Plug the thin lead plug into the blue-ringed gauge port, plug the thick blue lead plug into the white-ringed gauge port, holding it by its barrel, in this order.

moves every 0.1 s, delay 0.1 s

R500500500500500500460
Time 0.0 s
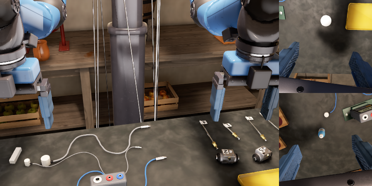C531 R443584362500600500600500505094e439549438 L551582367500600500600500505094e547548443

R502501502499499500460
R504503504497497500460
R508509510495494500500 L500499501
R514515516493491500500
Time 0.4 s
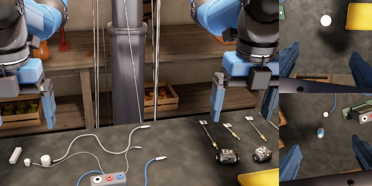C531 R444585363500600497600500508087e440551440 L551582366500600500600500505094e547548443

R519520522492487500460
R522523526493485500464
R524525528495484501500
R525526529497483501500
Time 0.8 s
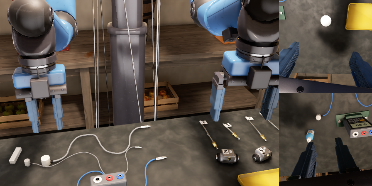C531 R453595373502599486596502528030e442565453 L551582367500600500600500505094e547548443

R524526529498483501500
R523525529499483502500
R523525529500482502500
R523525529501482501500
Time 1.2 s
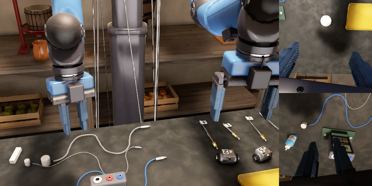C531 R464606386503599484585506553029e445575467 L551582367500600500600500505094e547548443

R523524528501483501500
R522524528501483502500
R522524528501483502500
R522523528502483502500
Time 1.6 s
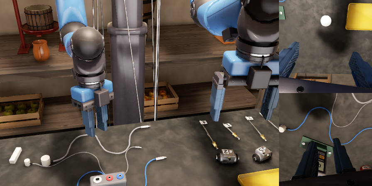C531 R474618399504599486567507574029e447580479 L551582367500600500600500505094e547548443

R521523527503483502500
R520523526503483502500
R520522526502483502500
R520522526502483502500
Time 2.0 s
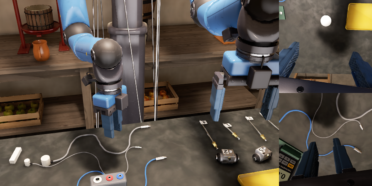C531 R483628411504600491545506589029e448583487 L551582367500600500600500505094e547548443

R519521526503483502500
R519521525503483502500
R518520524503484502500
R516518522503485502500
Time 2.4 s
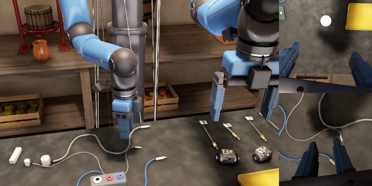C531 R492638422502600496520504598029e448584492 L551582367500600500600500505094e547548443

R513514517503488501500
R508510512502492501500
R504505507501496501500
hold
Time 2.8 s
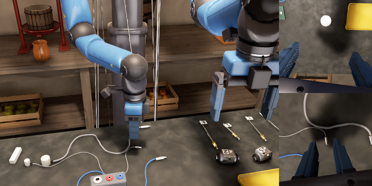C531 R497644429500600499504501600029e450584494 L551582367500600500600500505094e547548443

hold
R501500500
R501505499
R500510499500502499500
R500515498500503499500
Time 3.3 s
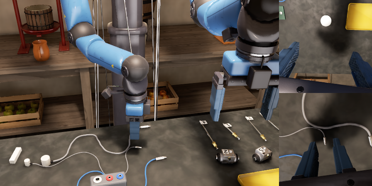C531 R497645429499600500503500600029e450584493 L551582367500600500600500505094e547548443

R500518499500503500500
R500517499
R500515499
R500512500
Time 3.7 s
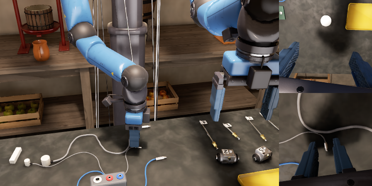C531 R497652428500600500507500600029e450584492 L551582367500600500600500505094e547548443

R500510500
R500506500
R500503500
hold
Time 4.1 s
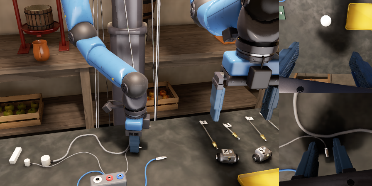C531 R497657428500600500507500600029e451584492 L551582367500600500600500505094e547548443

hold
R500500501500500500471
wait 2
R500500500
hold
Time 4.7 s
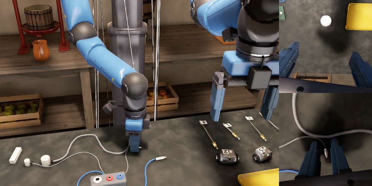C531 R497657428500600500507500600015e451584492 L551582367500600500600500505094e547548443

hold
hold
hold
R500492500
R500484500499500500500
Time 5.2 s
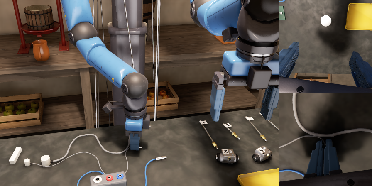C531 R497657428500600500507500600004e451584492 L551582367500600500600500505094e547548443

R500482497495498501500
R499482493490495503500
R499483489486494505500
R500485486484494506500
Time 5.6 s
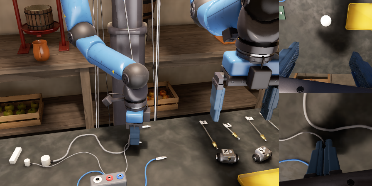C531 R497650426498600492504508600004e450585495 L551582367500600500600500505094e547548443

R500485483484493507500
R499484482485493507500
R500484482485493508500
R500484482485493509500
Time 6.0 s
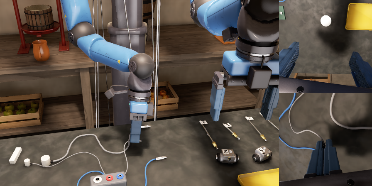C531 R497643419491594468492531595004e449585498 L551582367500600500600500505094e547548443

R500483482485494509500
R500482482485494510500
R500482482486494511500
R500482482486494511500
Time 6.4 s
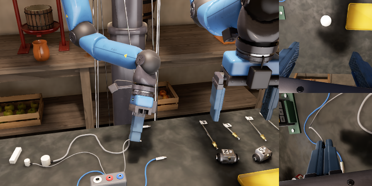C531 R497635411482582446476550584004e450585499 L551582367500600500600500505094e547548443

R500483482487494511500
R500483482487494512500
R500483481487494512500
R500483481488494513500
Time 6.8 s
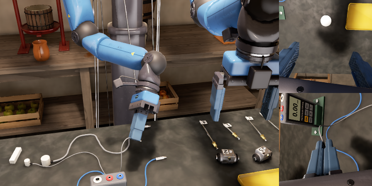C531 R497628404475568431462559571004e452585498 L551582367500600500600500505094e547548443

R501484482489494514500
R501485482490495514500
R501486481490495514500
R501486480491495515500
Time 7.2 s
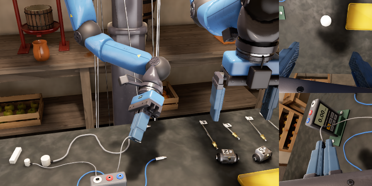C531 R497620394470546417441560555004e455584495 L551582367500600500600500505094e547548443

R501488480492495516500
R501490481493495516500
R501492481493495516500
R501493480494495517500
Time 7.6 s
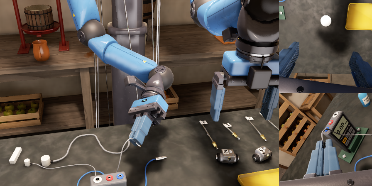C531 R498615385467528410424549543004e459582491 L551582367500600500600500505094e547548443

R502495480496496517500
R502497481497496517500
R502497481497495517500
R502498481498494517500
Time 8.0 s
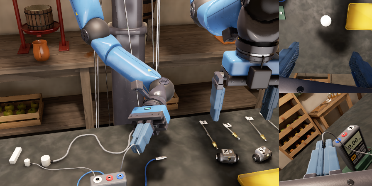C531 R498613376468512406411530534004e464578485 L551582367500600500600500505094e547548443

R502498482498495516500
R502498484499495515500
R502499488500496511500
R501499493500498507500
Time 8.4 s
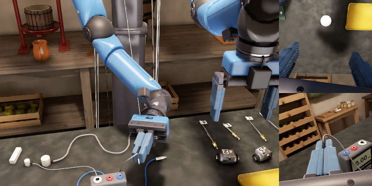C531 R499612368474502403404507526004e467575478 L551582367500600500600500505094e547548443

R501500497500499503500
hold
R500499500
hold
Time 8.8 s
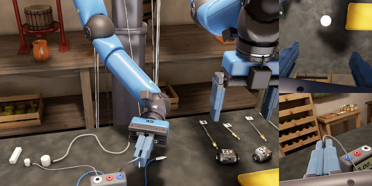C531 R500612366476501403403500524004e468573476 L551582367500600500600500505094e547548443

hold
hold
R495500500
R490501499499500501500
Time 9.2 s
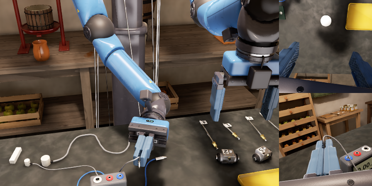C531 R500612366476501403403501524004e468573476 L551582367500600500600500505094e547548443

R483502499
R479503499
R481504499
R485504499
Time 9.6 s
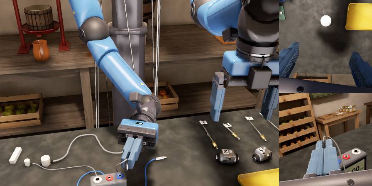C531 R492613365476500403403500524004e463576478 L551582367500600500600500505094e547548443

R491505500
R497506500
hold
hold
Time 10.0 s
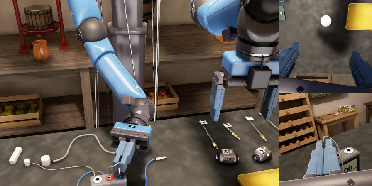C531 R489616365476499403403500524004e461577478 L551582367500600500600500505094e547548443

hold
hold
R499501501
R500502501
R501503500
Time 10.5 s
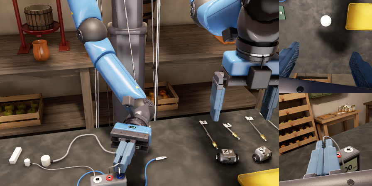C531 R489616365476500403403500524004e461577478 L551582367500600500600500505094e547548443

R501504500
R500504500
R499505500
R499506500
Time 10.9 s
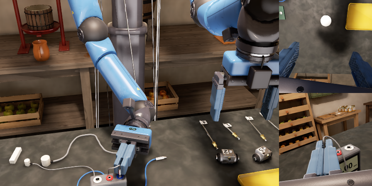C531 R489617365476499403403500524004e462576477 L551582367500600500600500505094e547548443

R499507500
R499509500
R499510500
R499511500
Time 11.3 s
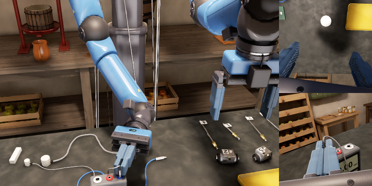C531 R489618365476498403403500524004e464574475 L551582367500600500600500505094e547548443

R499512500503500500500
R499511500
hold
hold
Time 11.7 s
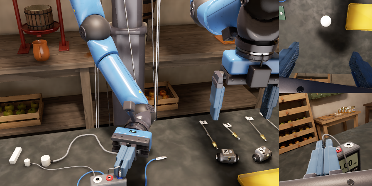C531 R489619365476497403403500524004e465573473 L551582367500600500600500505094e547548443

hold
R499511500
R499512500
hold
hold
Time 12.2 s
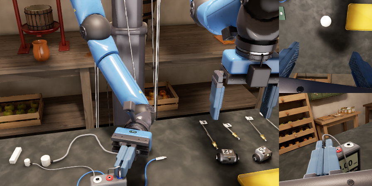C531 R489619365476497403403500524004e465573472 L551582367500600500600500505094e547548443

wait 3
R499506500
R499501500503500500510
R499500501502500500508
hold
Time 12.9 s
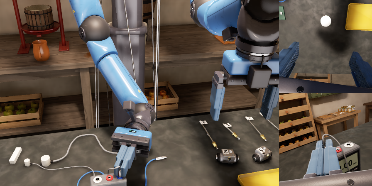C531 R489619365476499403403500524004e464574475 L551582367500600500600500505094e547549443

R500500501
R500499500
hold
hold
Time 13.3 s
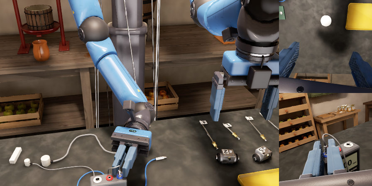C531 R489619365476500403403500524012e463575475 L551582367500600500600500505094e547548443

R500500500
hold
hold
hold
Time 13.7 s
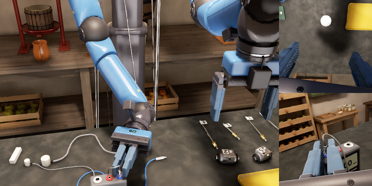C531 R489619365476500403403500524012e463575476 L551582367500600500600500505094e547548443

R500496499
R499493498
hold
hold
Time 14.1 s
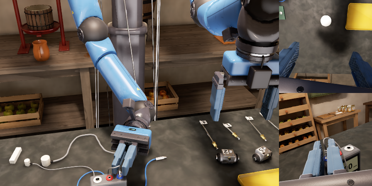C531 R489617364476500403403500524012e463575476 L551582367500600500600500505094e547548443

R500500500
R500500500500500500487
hold
hold
hold
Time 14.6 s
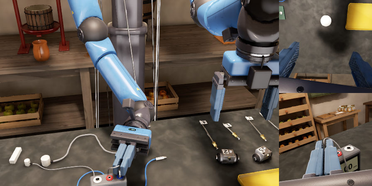C531 R489617364476500403403500524005e462576476 L551582367500600500600500505094e547548443

hold
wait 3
R499501500502500499500
R499503500503500499500
R499505500
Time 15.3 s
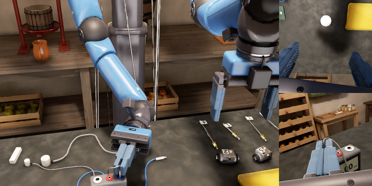C531 R489617364476501403403500524004e462576477 L551582367500600500600500505094e547548443

R499507501
R499509501
R499511501
R499511500
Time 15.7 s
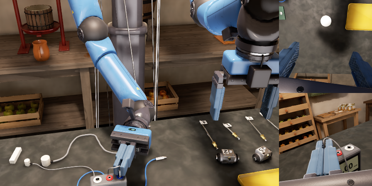C531 R489618364476501403403500524005e463575476 L551582367500600500600500505094e547548443

R499511500
hold
hold
hold
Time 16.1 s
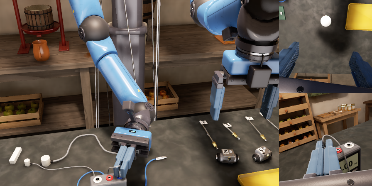C531 R489619364476500403403500524004e464574474 L551582367500600500600500505094e547548443

R499504500501500500500
R499500501500500501510
R499499501500500501508
hold
R500499501
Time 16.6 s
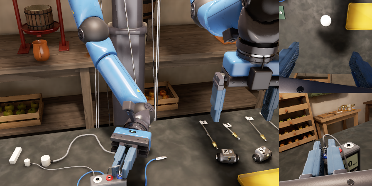C531 R489619364476500403403499524014e463575475 L551582366500600500600500505094e547548443

hold
hold
hold
R500500499
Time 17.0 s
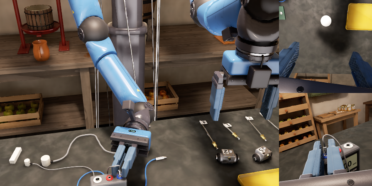C531 R489619364476500403403500524012e463575475 L551582367500600500600500505094e547548443

hold
hold
hold
hold
hold
